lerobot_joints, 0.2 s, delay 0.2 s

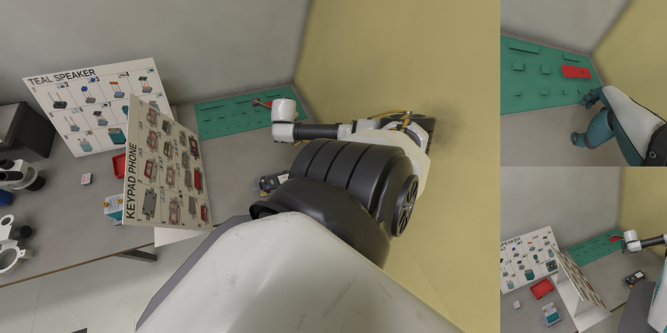R joints -32 62 106 13 -68 108, 302 -565 47, 7 1 -100, 26 -96 1, 58, tips 15 11 124, 24 84 126, 6 84 125, -10 40 65, -21 39 59. Torso joints 448. Base. Head -50 60. Camera 32 -58 684, 32 -38 -87, -76 -64 0
{"j1.pos": -32.3, "j2.pos": 61.8, "j3.pos": 106.0, "j4.pos": 13.3, "j5.pos": -68.3, "j6.pos": 107.9, "grip.pos": 61, "thumb_x.pos": 15.1, "thumb_y.pos": 10.9, "thumb_z.pos": 124.4, "index_x.pos": 23.7, "index_y.pos": 83.7, "index_z.pos": 125.6, "middle_x.pos": 6.4, "middle_y.pos": 84.4, "middle_z.pos": 125.5, "ring_x.pos": -9.5, "ring_y.pos": 40.3, "ring_z.pos": 65.4, "little_x.pos": -21.2, "little_y.pos": 38.7, "little_z.pos": 59.4, "t1.pos": 448.2, "forward.pos": 0.0, "left.pos": 0.0, "turn_left.pos": 0.0, "pan.pos": -49.9, "tilt.pos": 60.0}

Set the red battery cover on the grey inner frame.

{"j1.pos": -17.8, "j2.pos": 60.5, "j3.pos": 85.5, "j4.pos": 25.6, "j5.pos": -47.6, "j6.pos": 69.1, "grip.pos": 62, "thumb_x.pos": 15.1, "thumb_y.pos": 9.5, "thumb_z.pos": 124.4, "index_x.pos": 23.7, "index_y.pos": 83.9, "index_z.pos": 125.2, "middle_x.pos": 6.5, "middle_y.pos": 83.7, "middle_z.pos": 125.4, "ring_x.pos": -9.6, "ring_y.pos": 40.5, "ring_z.pos": 66.2, "little_x.pos": -21.0, "little_y.pos": 38.4, "little_z.pos": 59.4, "t1.pos": 448.2, "forward.pos": 0.0, "left.pos": 0.0, "turn_left.pos": 0.0, "pan.pos": -49.9, "tilt.pos": 59.9}
